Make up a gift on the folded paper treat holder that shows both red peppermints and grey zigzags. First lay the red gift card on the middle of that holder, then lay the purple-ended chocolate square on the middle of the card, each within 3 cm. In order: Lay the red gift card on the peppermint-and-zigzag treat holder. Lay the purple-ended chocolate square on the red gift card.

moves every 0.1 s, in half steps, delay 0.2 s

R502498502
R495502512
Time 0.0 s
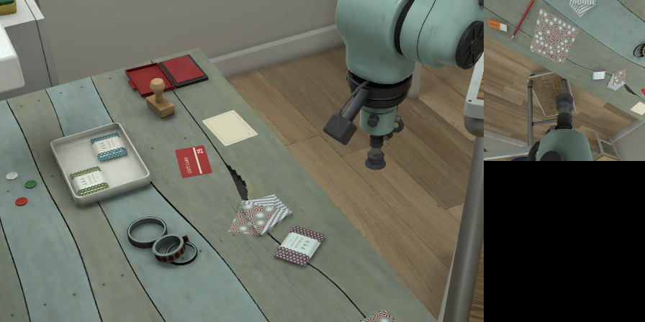C537 R531648442500600500406500534040e586528472

R484510529
R473518548
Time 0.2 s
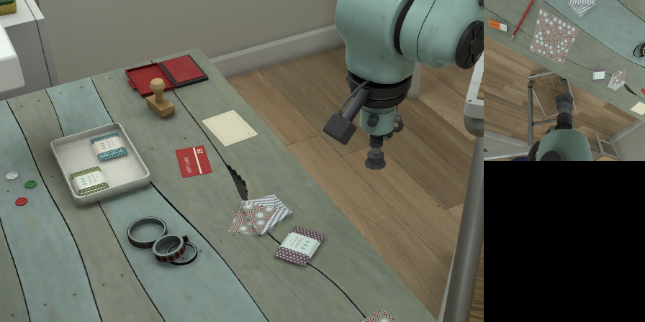C537 R531648442500600500406500534040e586528472

R461526564
R454532575
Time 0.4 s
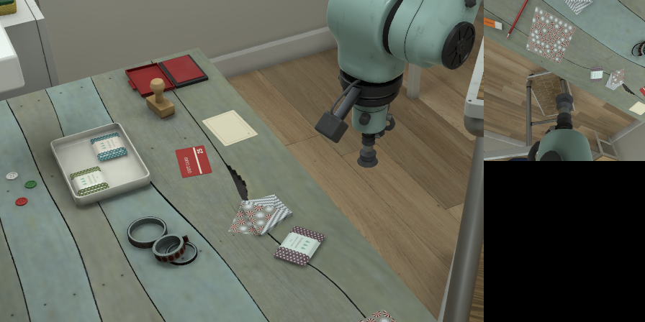C537 R528650446500600500406500534040e584529472

R450534579
R448534581
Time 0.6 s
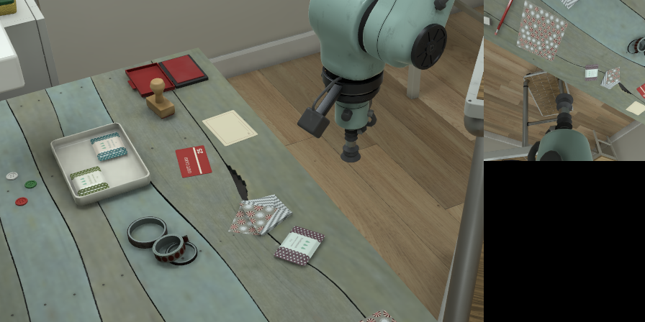C537 R523653453500600500406500534040e580530474

R448536581
R448536581
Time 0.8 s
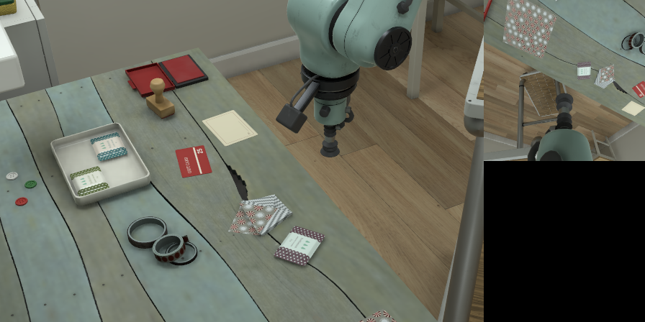C537 R517657462501600500406500534040e574532476

R448536581
R450536581
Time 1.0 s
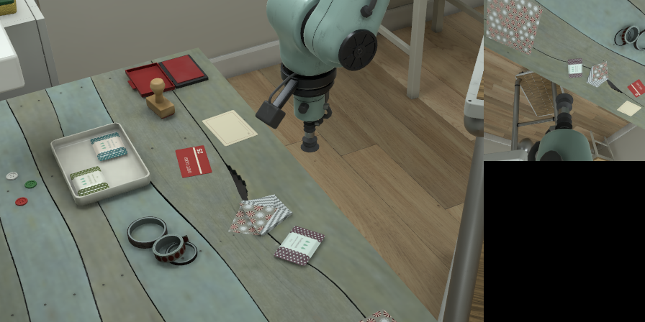C537 R511662471501600500406501534040e567535478

R450536581
R450538581
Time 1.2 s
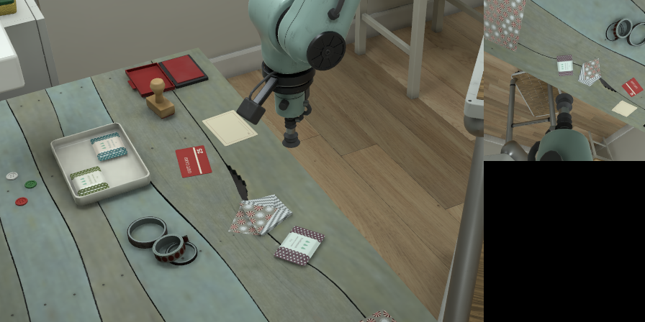C537 R505666479501600500406501534040e561539482

R450540581
R450540579
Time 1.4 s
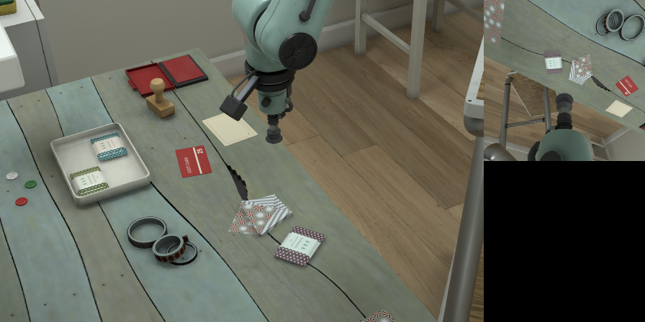C537 R500670488501600500406501534040e555542486

R450538579500500502500
R452540579
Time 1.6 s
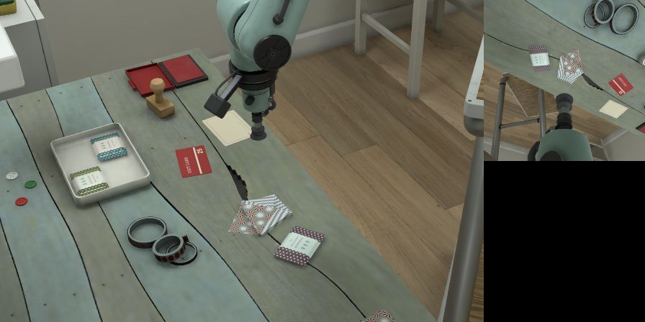C537 R494675497501600500406501534040e548547491

R452542579
R452542579
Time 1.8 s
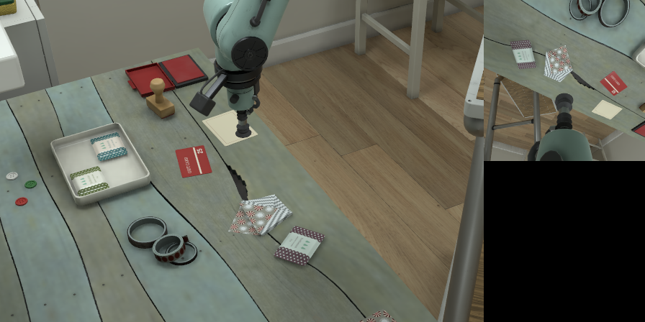C537 R488680506501600500406500534040e543552497

R452544577
R452546575
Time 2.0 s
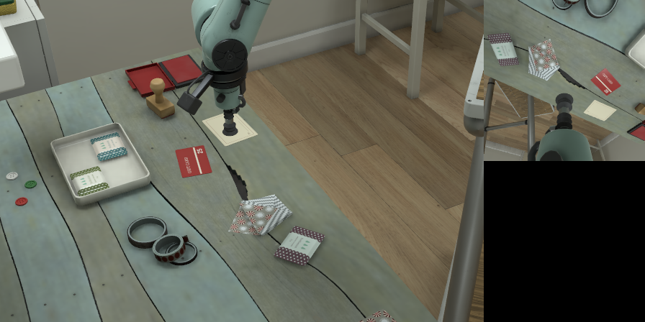C537 R482685514500600500406500534040e538557502

R454550575
R458550568
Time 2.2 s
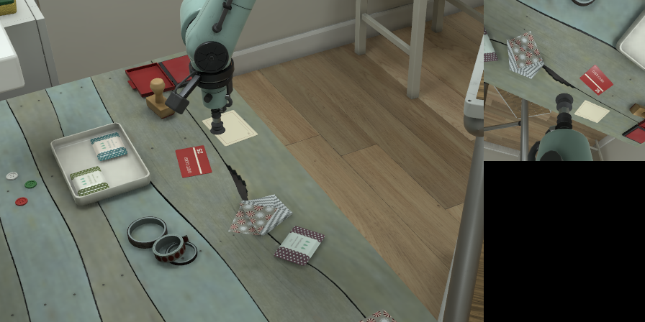C537 R477690523501600500406501534040e533564508

R463550558
R474544543
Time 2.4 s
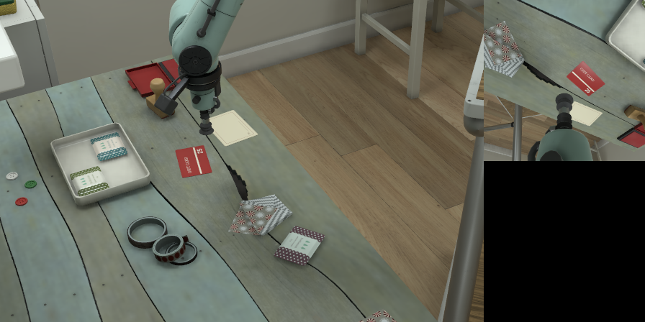C537 R471696531501600500406501534040e529571514

R485538527
R493524514
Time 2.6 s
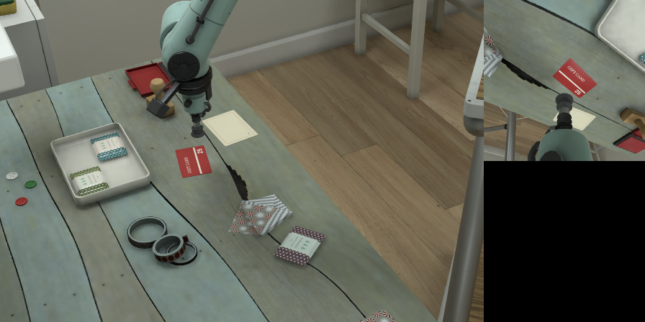C537 R467702537501600500406501534040e526578519

hold
hold
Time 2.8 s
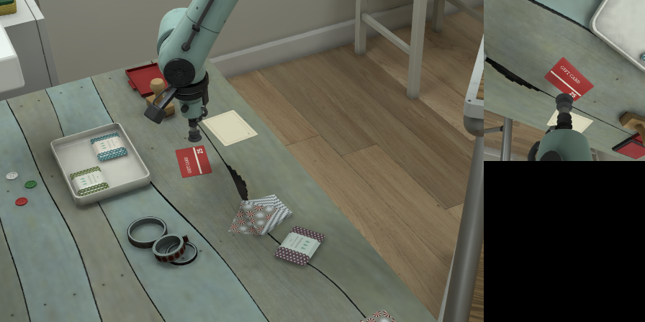C537 R466706539500600500406500534040e524583521

hold
R502498500
hold
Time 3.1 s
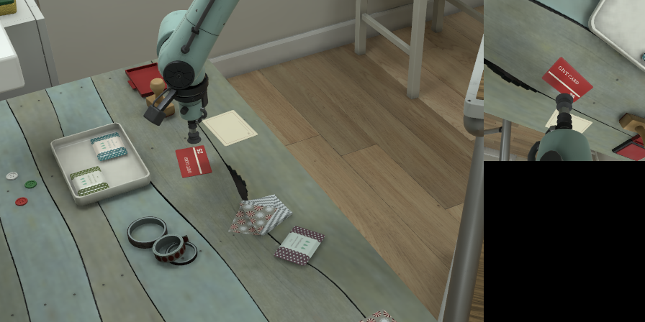C537 R466706539500600500406500534040e524584522

R504496500
hold
hold
